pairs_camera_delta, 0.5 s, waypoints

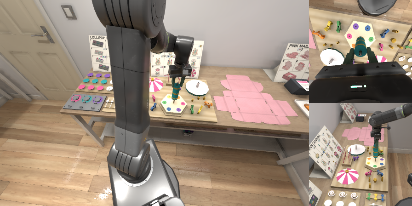R 132 -107 697, 0 64 77, -99 10 -9, 39. Camera 685, 0 -64 -77

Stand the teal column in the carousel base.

position x=+0 y=+33 z=+41 rotation rx=+0.1 ry=+0.0 rz=+0.0 grip=+15
